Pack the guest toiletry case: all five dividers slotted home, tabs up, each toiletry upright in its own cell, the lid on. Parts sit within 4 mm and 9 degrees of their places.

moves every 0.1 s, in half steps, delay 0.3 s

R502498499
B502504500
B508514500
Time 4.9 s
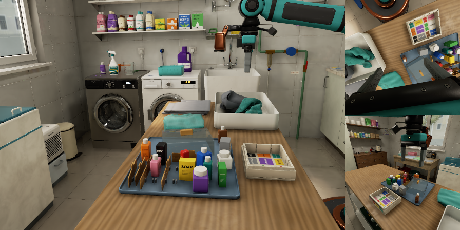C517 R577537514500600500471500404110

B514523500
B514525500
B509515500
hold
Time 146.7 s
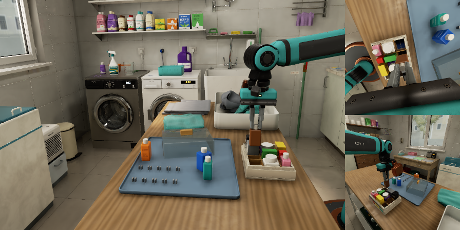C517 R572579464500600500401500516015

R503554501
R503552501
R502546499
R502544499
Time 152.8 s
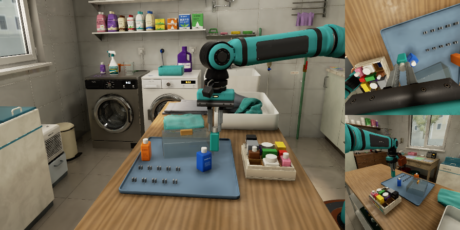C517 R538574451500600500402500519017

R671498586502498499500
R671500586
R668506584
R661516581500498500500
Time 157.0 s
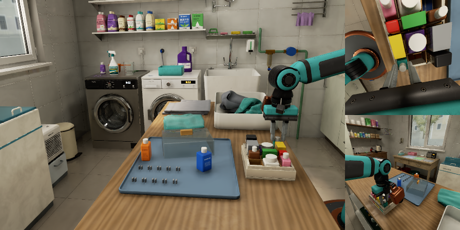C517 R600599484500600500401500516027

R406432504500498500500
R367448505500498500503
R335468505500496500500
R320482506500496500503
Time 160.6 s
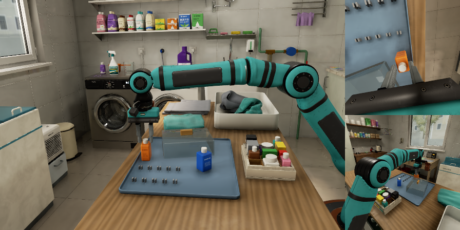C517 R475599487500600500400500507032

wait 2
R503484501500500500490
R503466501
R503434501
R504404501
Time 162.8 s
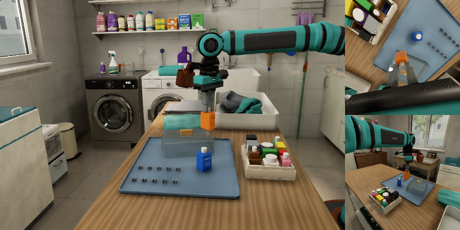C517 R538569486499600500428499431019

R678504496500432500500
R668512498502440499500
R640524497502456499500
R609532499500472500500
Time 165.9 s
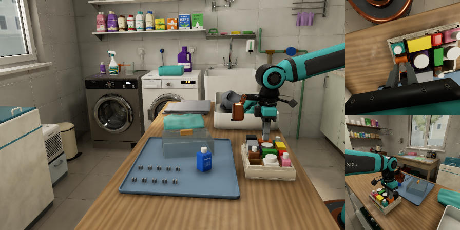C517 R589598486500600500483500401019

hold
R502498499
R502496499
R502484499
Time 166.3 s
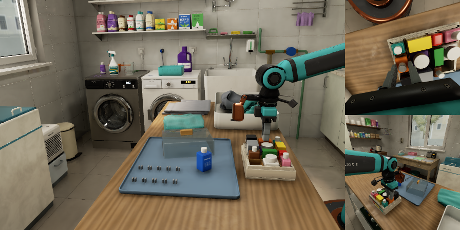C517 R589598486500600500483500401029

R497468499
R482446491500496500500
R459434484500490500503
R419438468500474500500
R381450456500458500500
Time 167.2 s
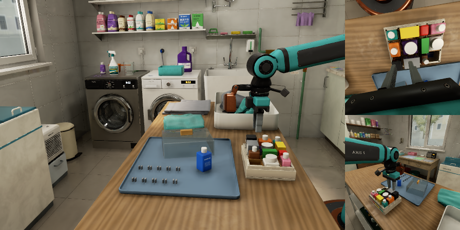C517 R577587481500600500496500400032

R336506440500436500500
R343512443499440503500
R368522452499452503500
R398528461499466503500
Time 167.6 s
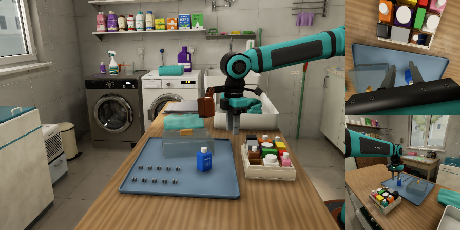C517 R552586472501600500530500404035

R435528476
R465524489
hold
R497506499
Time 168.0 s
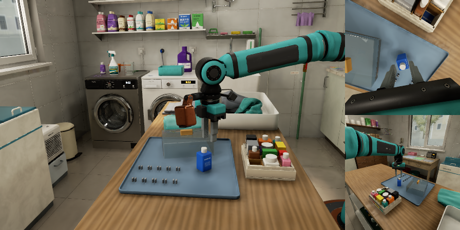C517 R532589464500600500552500415035

hold
hold
hold
hold
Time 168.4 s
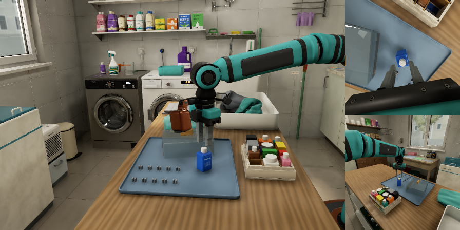C517 R529592463500600500554500416035

R501510502
R501524502
R501534502
R503536501
R503526501
hold
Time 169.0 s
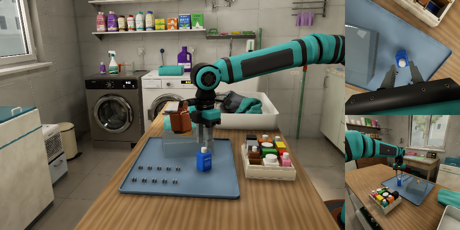C517 R528594463500600500554500416035

R503504501
R503500501500500500477
hold
hold
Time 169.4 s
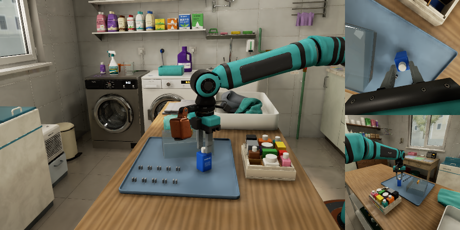C517 R528598463500600500554500416035

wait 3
R503484501500500500490
R503468501
R503436501
R504406501
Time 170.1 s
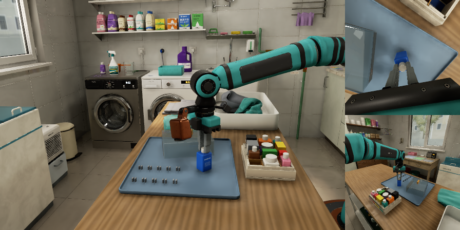C517 R528599463500600500554500416019

R510374499500498500500
R522358497500490500500
R561374488500468500500
R605406479500442500500
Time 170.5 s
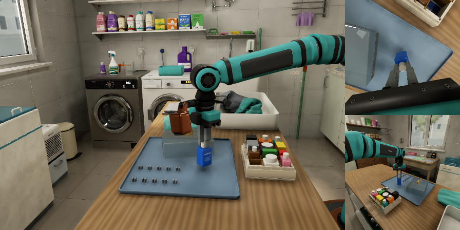C517 R528592463500600500554500416019

R640442471500422500500
R656470468500410500500
R659492469499408498500
R652508469499410498500
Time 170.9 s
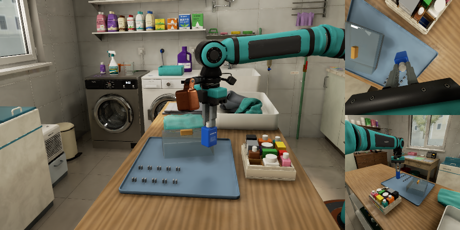C517 R535574462500600500564500423019

R631524475499428498500
R601532480499446498500
R564534489
R534528495
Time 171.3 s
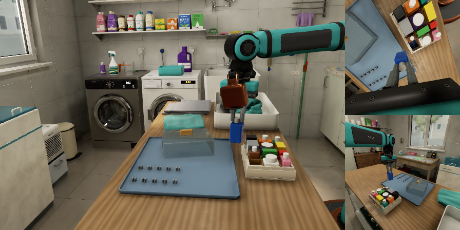C517 R558571457499600500592501460019

R516516497500494500500
hold
R504500501
hold
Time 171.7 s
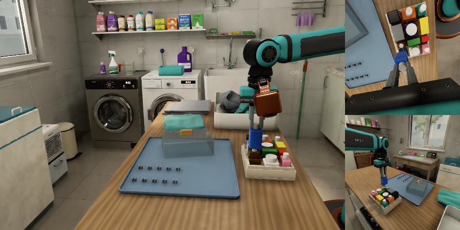C517 R570576454500600500598500482019

hold
hold
R502510499
R502526499500498500500
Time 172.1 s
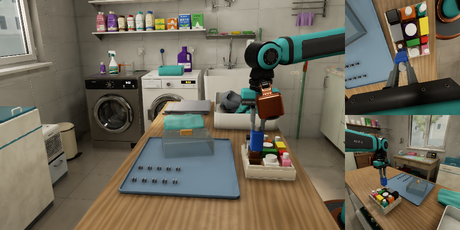C517 R571577454500600500599500483019

R502542499
R502554499
R503556501
R503554501
R504550501
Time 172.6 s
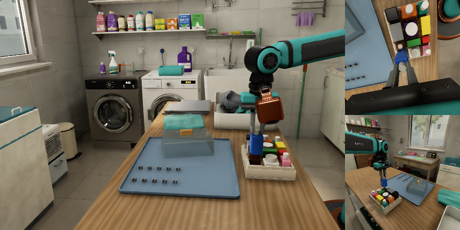C517 R571581454500600500599500484019

R503546501
R503544501
R503540501
R503536501
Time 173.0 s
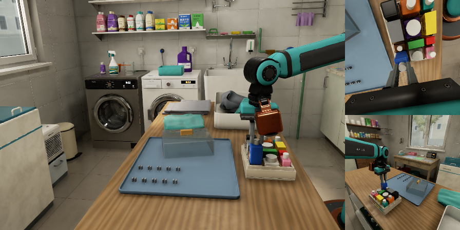C517 R571590454500600500599500484019

R503530501
R502520499
hold
hold
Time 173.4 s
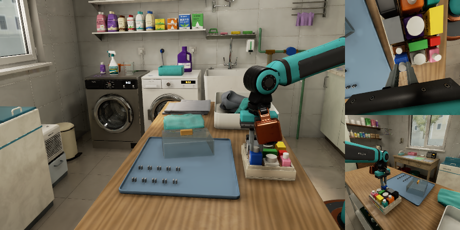C517 R571596454500600500599500484019

hold
R503500501500500500510
hold
hold
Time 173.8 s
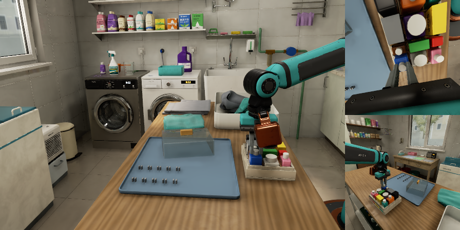C517 R571598454500600500599500484019

hold
R503494501
R503484501
R499468503
R488446515500506500500
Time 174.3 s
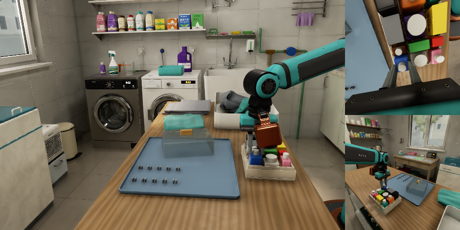C517 R571598454500600500599500484029

R472430531500514500500
R442432560500536500500
R413444587500560500500
R391464609500580500500
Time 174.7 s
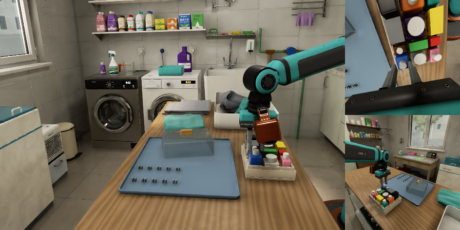C517 R570594455500600500599500483029

R381478621500592500500
R378490626500596500500
R377494629501598502500
R375498629501598502500
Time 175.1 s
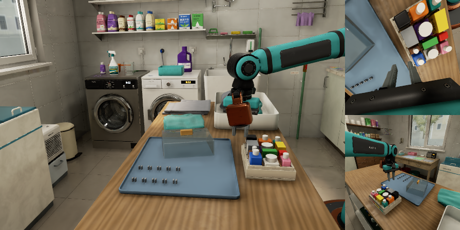C517 R557586467501600500589499455029

R374500627503598501500
R376506625503596501500
R382514620503590501500
R400522604501570502500
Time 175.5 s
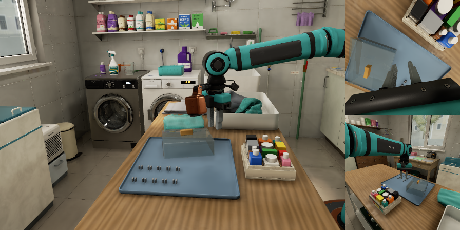C517 R538585485500600499556499417029

R424528581501548502500
R452528550501526502500
R474524528
hold
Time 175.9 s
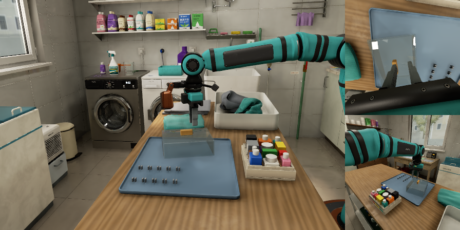C517 R521587502500600499515499401029

R496506506
hold
hold
hold
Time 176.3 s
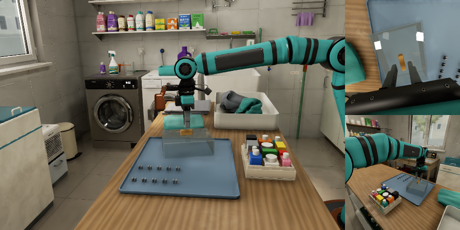C517 R516591507500600500507500400029

hold
R504514499
R504530499
R504544499
R502546499
R502534499
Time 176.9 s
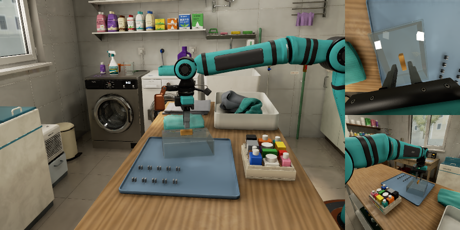C517 R516591507500600500507500400029

hold
hold
R503500501500500500471
hold
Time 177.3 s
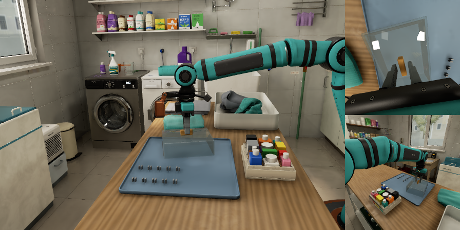C517 R516598507500600500507500400029

hold
hold
hold
hold
hold
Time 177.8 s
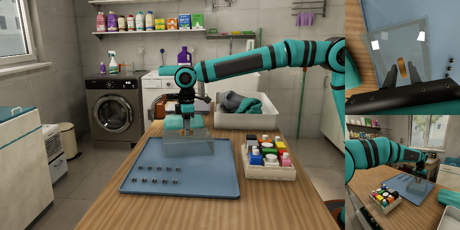C517 R516599507500600500507500400029

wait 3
R502484499
R502466499
R502432499
R504398501
R511364496500498500500
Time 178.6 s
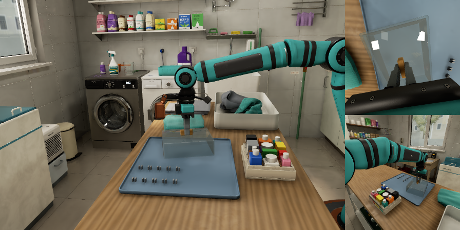C517 R516599507500600500507500400014

R527348487500492500500
R566368465500472500500
R607402441500448500500
R641442423500424500500
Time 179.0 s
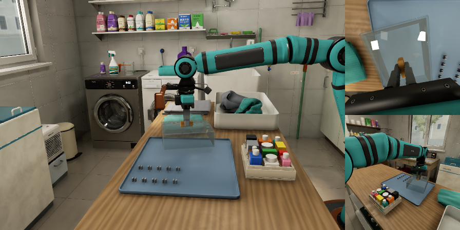C517 R516587507500600500508500400014

R656468413500412500500
R664484410500404500500
R666494410499402498500
R667498407499400498500
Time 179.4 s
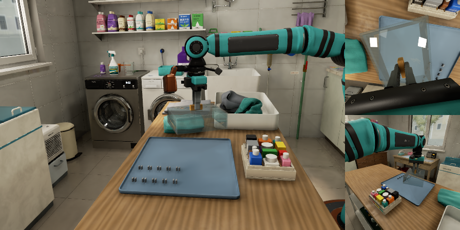C517 R528570500500600500528500404014

R667500407499400498500
R665506408499402498500
R658512412499408498500
R637524426497426499500
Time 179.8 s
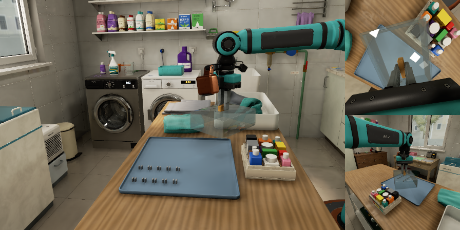C517 R552569487500600501571501430014

R607532442497450499500
R570532464497472499500
R538528481
R518518490
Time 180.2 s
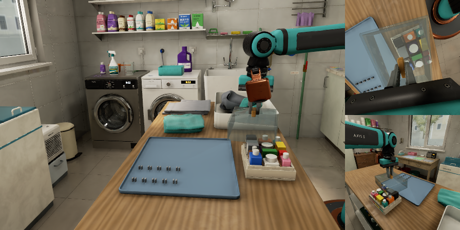C517 R576570473500600501596501471014

R507510496500498500500
R504502499
hold
hold
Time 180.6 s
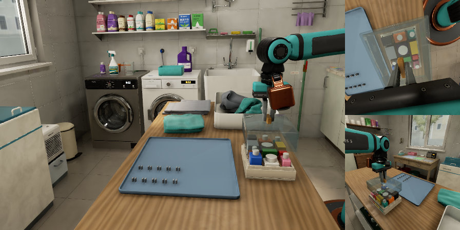C517 R584575469500600500599500483014

R503512501
R504530499
R504550499
R504560499
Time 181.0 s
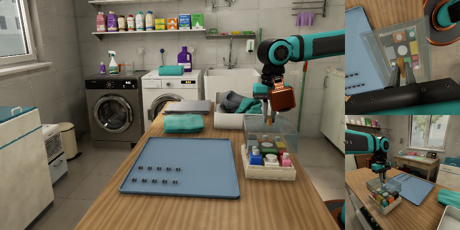C517 R585576469500600500599500484014

R503554501
R503542501
R503524501
hold
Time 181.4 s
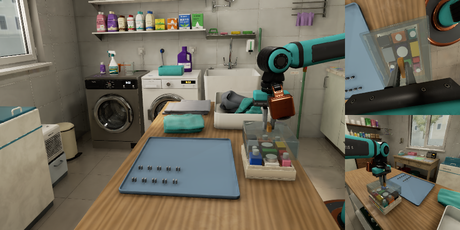C517 R585583468500600500599500483014

hold
hold
hold
R502498499
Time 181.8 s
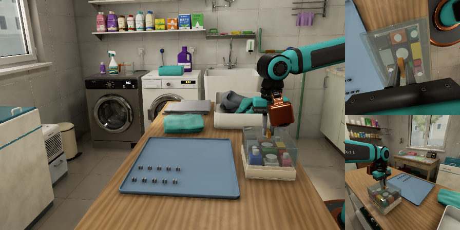C517 R585588469500600500599500483014

R500500500
R500502500
R500504500
R502506499
R502508499
R503510501
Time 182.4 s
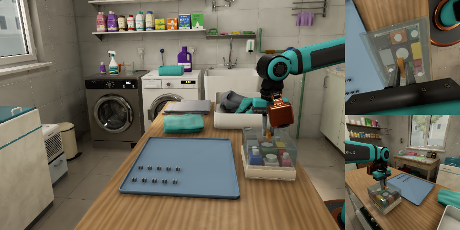C517 R585588468500600500599500483014

R503512501
R503512501
R502512499
R502510499
